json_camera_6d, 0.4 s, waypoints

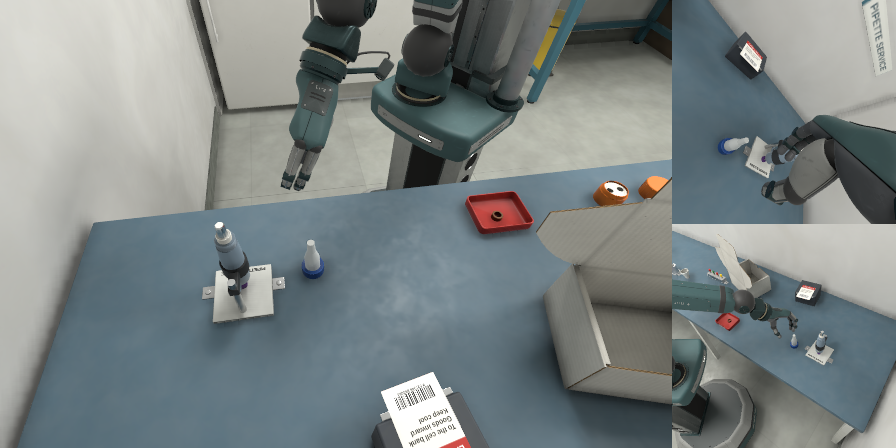R -56 -85 561, -31 56 77, -16 76 -62, 44, tips 15 17 125, 21 76 126, 4 76 126. Base. Camera 576, 0 -63 -78
{"arm": {"position": [-0.056, -0.085, 0.561], "rotation": [0.936, 0.321, 0.148, -0.163, 0.764, -0.625], "gripper": 0.044, "thumb": [0.015, 0.017, 0.125], "index": [0.021, 0.076, 0.126], "middle": [0.004, 0.076, 0.126]}, "base": [0.000, 0.000, 0.000]}

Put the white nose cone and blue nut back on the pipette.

{"arm": {"position": [-0.017, -0.055, 0.589], "rotation": [0.763, 0.250, 0.597, 0.228, 0.759, -0.610], "gripper": 0.044, "thumb": [0.015, 0.017, 0.125], "index": [0.021, 0.076, 0.126], "middle": [0.004, 0.076, 0.126]}, "base": [0.000, 0.000, 0.000]}
